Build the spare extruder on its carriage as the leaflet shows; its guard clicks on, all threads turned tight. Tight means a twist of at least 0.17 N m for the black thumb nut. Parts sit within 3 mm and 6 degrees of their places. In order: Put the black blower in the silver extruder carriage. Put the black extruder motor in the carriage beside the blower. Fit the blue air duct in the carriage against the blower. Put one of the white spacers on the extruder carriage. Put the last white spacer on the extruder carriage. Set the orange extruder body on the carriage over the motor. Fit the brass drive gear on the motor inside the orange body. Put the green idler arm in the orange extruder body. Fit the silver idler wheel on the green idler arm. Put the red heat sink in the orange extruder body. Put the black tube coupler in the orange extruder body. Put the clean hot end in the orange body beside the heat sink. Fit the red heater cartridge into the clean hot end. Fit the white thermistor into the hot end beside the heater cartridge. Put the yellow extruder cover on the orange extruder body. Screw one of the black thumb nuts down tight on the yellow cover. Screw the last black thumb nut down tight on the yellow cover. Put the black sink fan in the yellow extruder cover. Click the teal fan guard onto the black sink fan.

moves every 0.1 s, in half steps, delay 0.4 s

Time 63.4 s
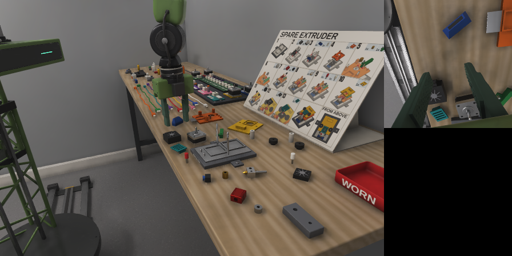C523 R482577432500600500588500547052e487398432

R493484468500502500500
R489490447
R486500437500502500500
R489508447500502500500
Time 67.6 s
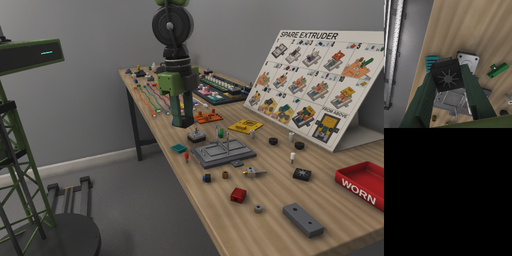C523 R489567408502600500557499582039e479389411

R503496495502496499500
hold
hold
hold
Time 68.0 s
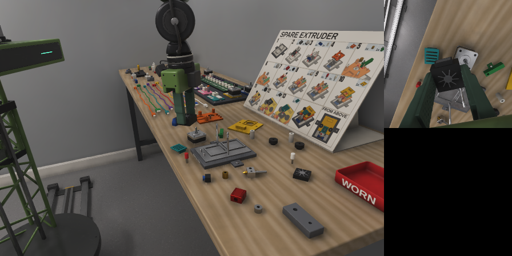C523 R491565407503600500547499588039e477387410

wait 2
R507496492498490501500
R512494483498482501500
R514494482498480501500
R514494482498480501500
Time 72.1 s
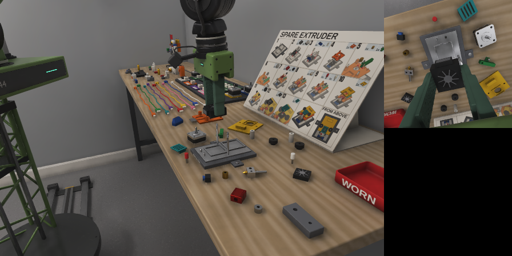C523 R509555392502600505466496594039e462386403

Re473514508
Re475516507
Re475516507
Re476516509
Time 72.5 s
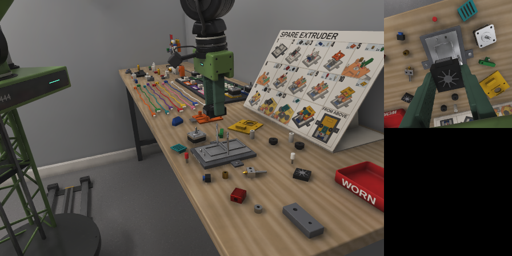C523 R509555391503600505466496594039e456389405

Re476516509
Re476516509
Re476518509
Re475518507
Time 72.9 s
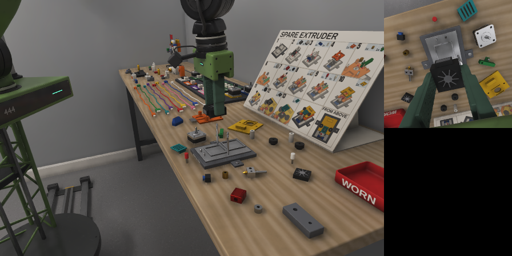C523 R509555392502600505466496594039e451392407

R500500500e478518507
R500502500e481516505
Re484514505
Re485512504
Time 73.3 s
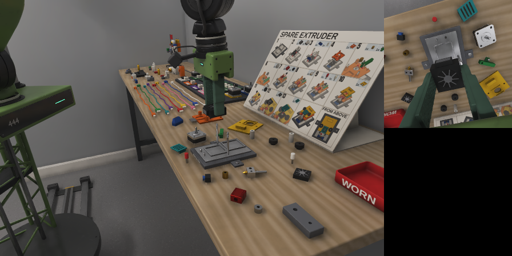C523 R509555392502600505466496594039e445396409

hold
R500502500e494508502
Re494508502
R500502500
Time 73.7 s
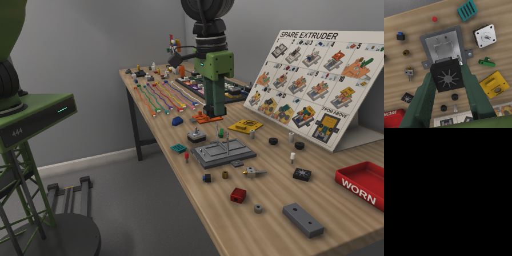C523 R509555392502600505466496594039e441400410

hold
hold
hold
hold
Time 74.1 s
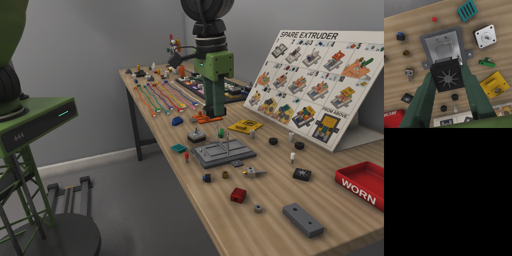C523 R509555392502600505466496594039e439401411

R500516500
R500532500
R500554500
R500568500
R500568500
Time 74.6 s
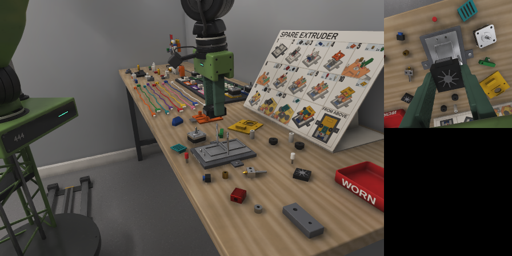C523 R509555392502600505466496594039e439401411

R498558501
R500542500
R500530500
R499512498
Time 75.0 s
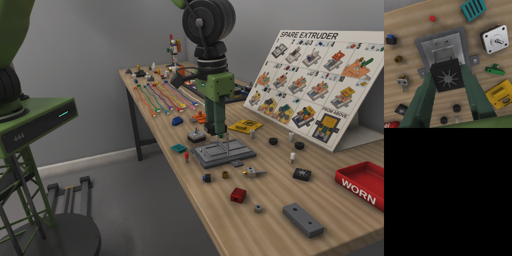C523 R509568391502600505466496594039e445407408

hold
R500500500
hold
hold
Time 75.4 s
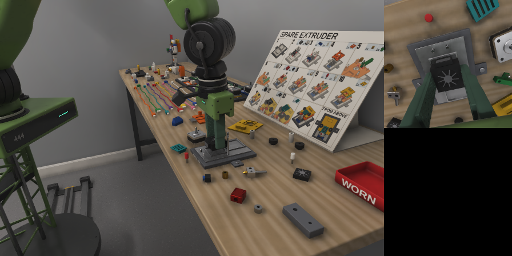C523 R509576392502600505466496594039e452413406

hold
R500504500
R500508500500502500500
R499510498
R499508498
R499504498
R499502498
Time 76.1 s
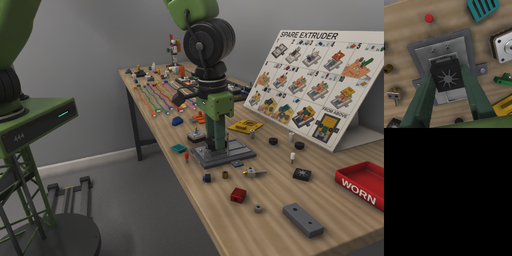C523 R509576391502600505466496594039e452413406

R496502495
R498502497497500500500
R499502498494500502500
R500504500492500503500
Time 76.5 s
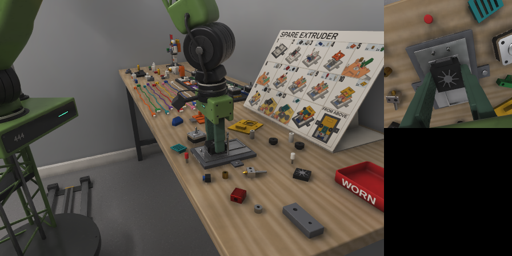C523 R509578391502600505466496594039e453414406

R500506500494500502500
hold
hold
R500500500
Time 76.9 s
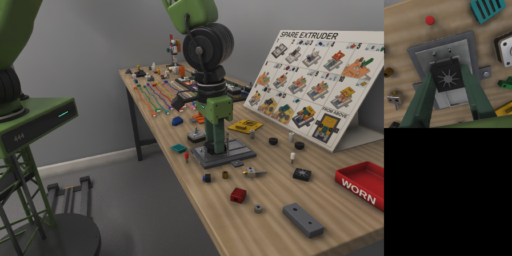C523 R508579391502600503466498594039e453414406

hold
hold
hold
hold
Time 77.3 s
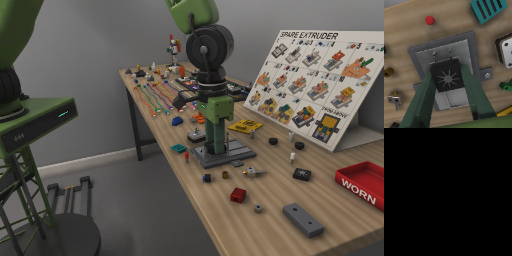C523 R508579391501600501466500594039e454415407

R500500500500500500510
R500500500500500500507
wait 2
R500492500
R501480502
R501466502
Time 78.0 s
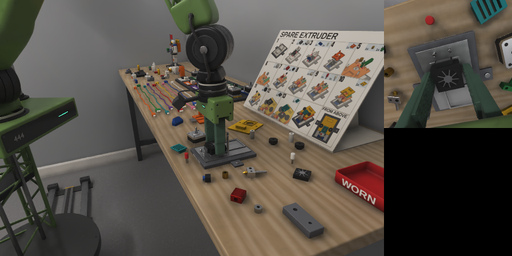C523 R508579391501600501466500594049e454415407

R500454500
R498448501
R500452503
R492462516498496501508
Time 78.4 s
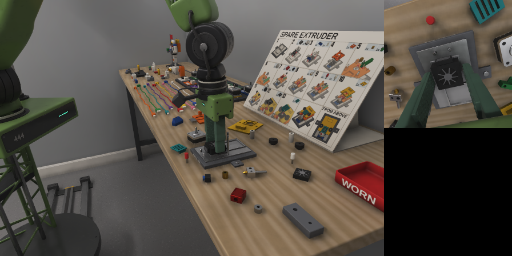C523 R508577391501600501466500594046e452413408

R481470538498490501500
R470484562500486500500
R462500581500484500500
R460516579501484502500
